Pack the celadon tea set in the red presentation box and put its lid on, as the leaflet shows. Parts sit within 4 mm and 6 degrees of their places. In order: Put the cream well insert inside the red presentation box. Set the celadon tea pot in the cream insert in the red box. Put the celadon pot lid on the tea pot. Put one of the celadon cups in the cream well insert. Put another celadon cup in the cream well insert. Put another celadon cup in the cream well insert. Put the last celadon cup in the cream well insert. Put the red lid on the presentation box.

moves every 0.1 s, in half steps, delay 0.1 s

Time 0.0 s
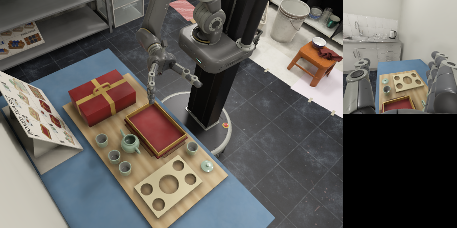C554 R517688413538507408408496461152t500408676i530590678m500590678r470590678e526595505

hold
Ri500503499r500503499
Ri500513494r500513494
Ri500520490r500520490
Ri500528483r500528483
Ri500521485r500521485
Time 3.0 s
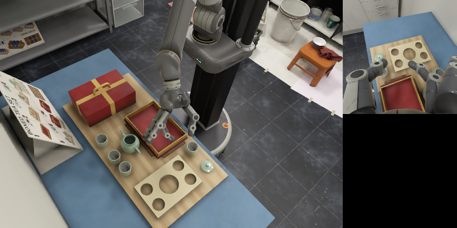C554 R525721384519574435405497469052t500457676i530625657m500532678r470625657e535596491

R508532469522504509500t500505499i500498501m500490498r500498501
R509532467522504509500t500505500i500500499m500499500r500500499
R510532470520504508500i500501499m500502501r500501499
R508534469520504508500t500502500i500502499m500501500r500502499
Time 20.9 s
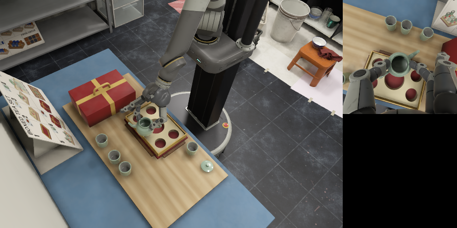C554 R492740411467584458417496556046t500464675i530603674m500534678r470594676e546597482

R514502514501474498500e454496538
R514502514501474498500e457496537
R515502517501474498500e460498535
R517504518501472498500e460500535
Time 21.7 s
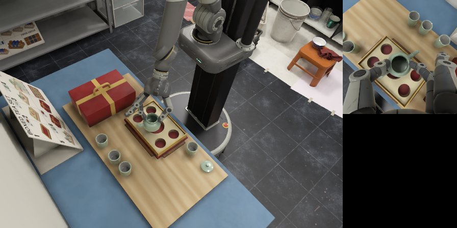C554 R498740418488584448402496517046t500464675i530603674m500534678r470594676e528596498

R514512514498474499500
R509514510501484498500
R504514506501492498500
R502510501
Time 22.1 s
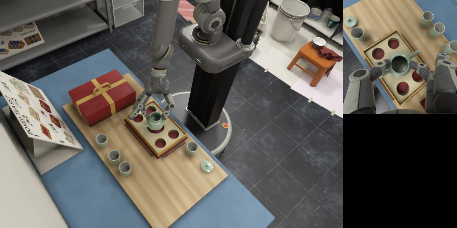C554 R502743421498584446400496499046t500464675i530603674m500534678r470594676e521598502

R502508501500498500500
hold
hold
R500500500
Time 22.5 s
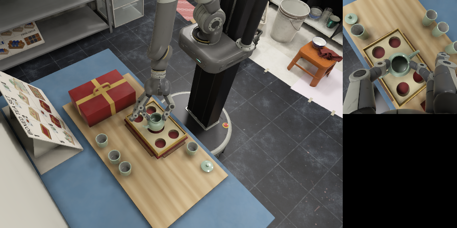C554 R502745421499584446400497496046t500464675i530603674m500534678r470594676e520599501

R500510500
R500520500499498502500
R500526500
R501526503
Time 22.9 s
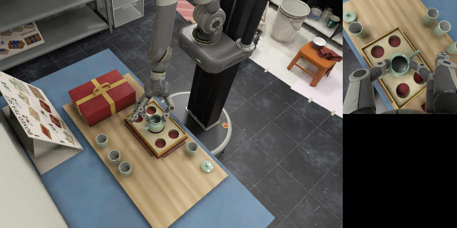C554 R502748421499584446400496496046t500464675i530603674m500534678r470594676e519600498

R499516502
hold
hold
hold
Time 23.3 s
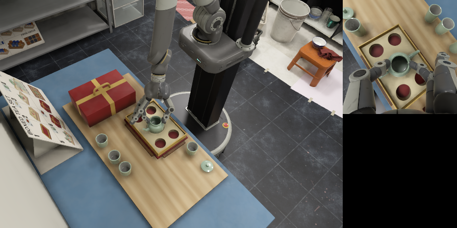C554 R502751421499584446400496496046t500464675i530603674m500534677r470594676e517601494

Rt500516496i500504498m500474492
Rt500506499i500502499m500491498
Rt500499500i500499500m500501500
Rt500498500i500498501m500502500
Rt500497500m500503500
Rt500496500m500503500
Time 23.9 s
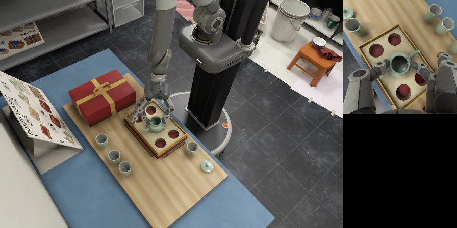C554 R502751421499584446400496496052t500462675i530603673m500537678r470594676e517601494

Rt500493500i500511493m500506500r500514493
Ri500514491r500517491
Rt500496500i500515489r500520488
Ri500510492r500515490
Ri500509493r500511492
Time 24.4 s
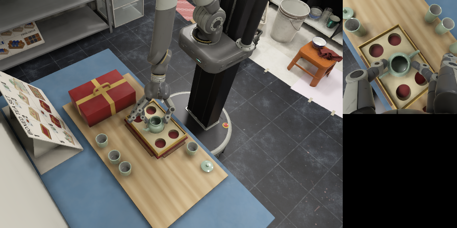C554 R502751421499584446400496496063t500456675i530614666m500542678r470610668e517601494

Ri500508493r500508493
Rr500506495
hold
hold
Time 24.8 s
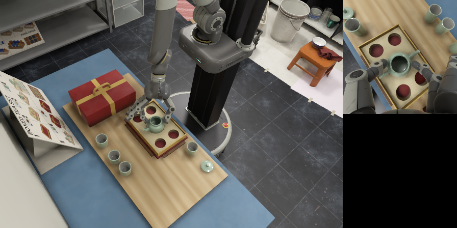C554 R502751421499584446400496496064t500455675i530623658m500542678r470622658e517601494

hold
R503494499
R503472497
R509454493t500504500m500496500
R537460472500498500500t500512500m500488500
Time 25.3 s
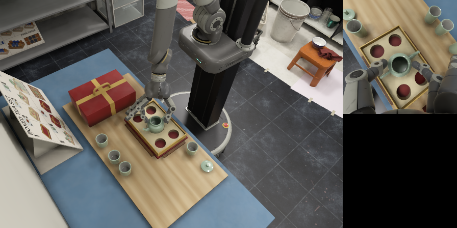C554 R502748421499584446400496496064t500455675i530624657m500542678r470625657e518600497

R568478445501496498500
R580498431501496498500t500511500m500488500
R582508432500496500500t500511500m500490500e530508441
R582514436500496500500t500504499i500498501m500493498r500498502e527512440
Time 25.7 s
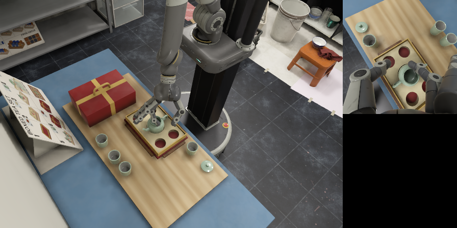C554 R515743411500584446400496494042t500466675i530625657m500531678r470625657e525598495

R579516437501496498500t500501500i500500499m500499500r500500501e530516437
R581518434499496497500t500501500i500501499m500498500e533518436
R582518432498496499500t500509498i500497503m500486497r500496503e537520435
R581518434500496500500t500503501i500501500m500498501r500500499e545522436
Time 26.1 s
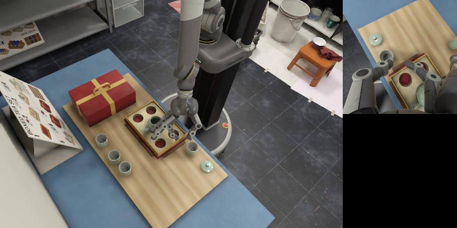C554 R533747396503585447400498491031t500471675i530624657m500525677r470625657e532601480

R580520435500496500500t500505499i500499501m500493498r500501499
R574520441500496500500t500499501i500502498m500506502r500505496
R567520447t500499501i500501499
R551516460498498499500r500505496
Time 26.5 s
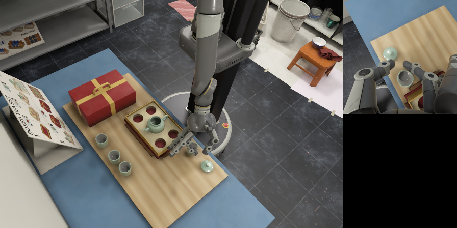C554 R550751382505585447401498488019t500476675i530623658m500518676r470620661e542606467

R531514476r500502498
R513510488
R504506495500500500500r500502498
hold
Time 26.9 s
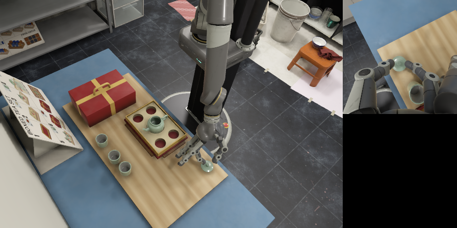C554 R558754376506585447401498487026t500474676i530625657m500523678r470623659e548610461

hold
hold
hold
R500514500
R500530500
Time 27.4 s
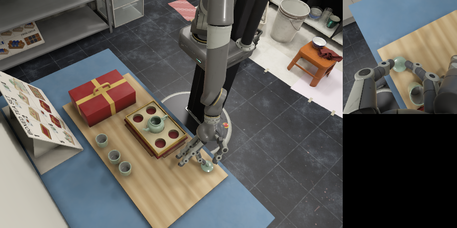C554 R558755375506585447401498487026t500474676i530625657m500523678r470623659e548610460

R498532499
R497524501
R499510502
hold
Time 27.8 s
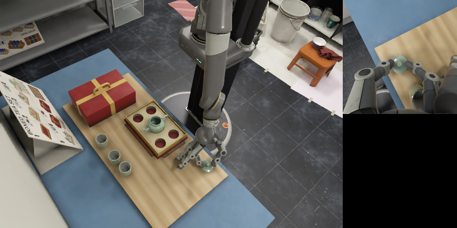C554 R558761375506585447401498486026t500474676i530625657m500523678r470623659e548614456

hold
hold
Rt500505500m500495500r500502498
hold
Rt500505500m500495500
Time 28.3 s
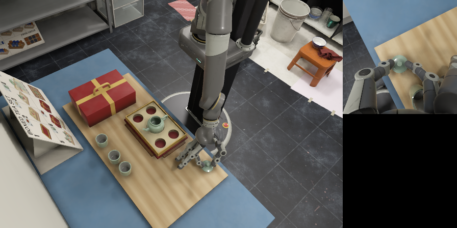C554 R558761375506585447401498487024t500475676i530625657m500522678r470623659e548614456

Rt500505500m500495500
Rt500505500m500495500
Rt500505500m500495500
Rt500506500m500495500
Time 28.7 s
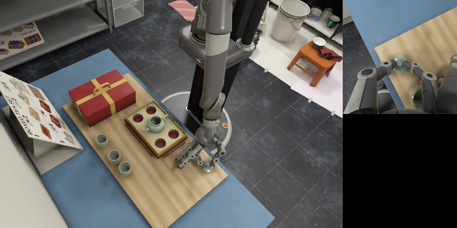C554 R558761375506585447401498486014t500480676i530625657m500517678r470622659e548614456

Rt500506500m500500499
Rt500502499m500497499
Rt500505497i500497502m500490496r500501499
Rt500509496i500493506m500482494r500497502
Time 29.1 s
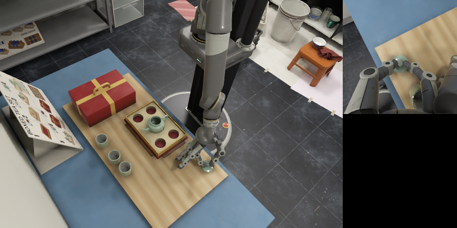C554 R558761375506585447401499486011t500483677i530625657m500517679r470622659e547614456

Rt500512495i500493506m500479492r500493505
Ri500492506m500481492r500492506
Rt500512495i500492506r500495504
Ri500492506r500498501
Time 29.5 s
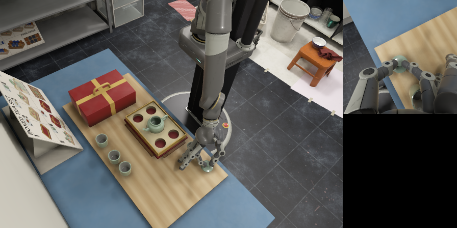C554 R558761375506584447401499487008t500483676i530616664m500514678r470610669e547614456

Ri500492505
Ri500492505r500499500
R500490500i500492505r500495503
R500466500i500492505r500493504
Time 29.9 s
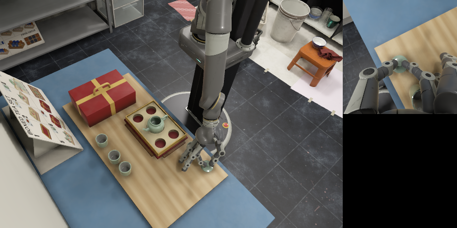C554 R558761375506585447401499487008t500483676i530606670m500514678r470608670e547614456

R490444509t500510496i500492504m500485493r500493504
R470432527t500507498m500490496
R449440540t500506498m500491497r500496502
R440460547500500500500t500507497i500497501m500489495
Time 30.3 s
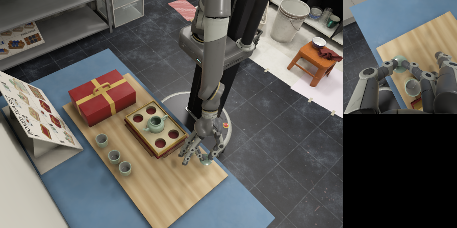C554 R554748379506584447401498487008t500483676i530597675m500514678r470601674e546607465

R437478550t500509497m500487495r500497501
R437486550t500510496m500485494
R439488549500502500500t500511496m500483493r500498501
R442490548t500510496m500484493r500497501
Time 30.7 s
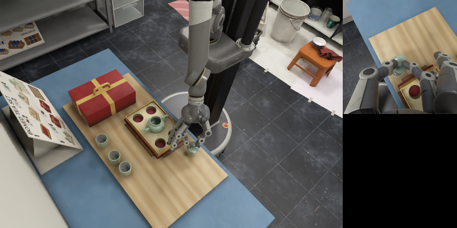C554 R540743390505585447401498487008t500483676i530595676m500514678r470597675e534602478

R445492545t500507498i500499501m500490496
R446492543t500506498
R446494543501500498500t500507497m500489495
R448494544t500506497m500491496
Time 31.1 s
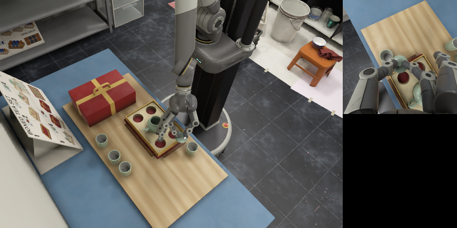C554 R528741400504584447401498488008t500483676i530594677m500514678r470594676e525600489

R448494542t500508497m500489496
R448494542500502500500t500509496i500500499m500486494
R448494542t500510496m500484493
R448494544t500507498m500488496
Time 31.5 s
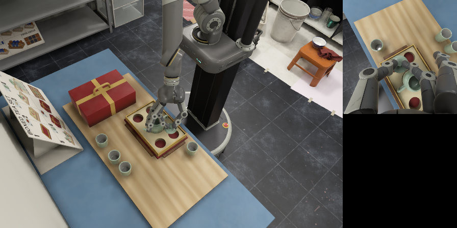C554 R516740410504584447401498489008t500483676i530594677m500515678r470594676e515600502

R445496545t500508497i500501500m500488495
R443498544t500507498m500489496
R453500537501502498500t500508497m500488495
R471508523t500509496m500486494
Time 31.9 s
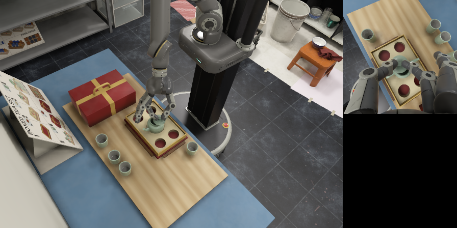C554 R504739419504585447401498489008t500483676i530595676m500515678r470594676e507603516

R487514510500500500500t500506498i500499500m500490497r500499500
R497512501i500501500m500491497r500501500
R500506500i500502499r500502499
Rr500503499
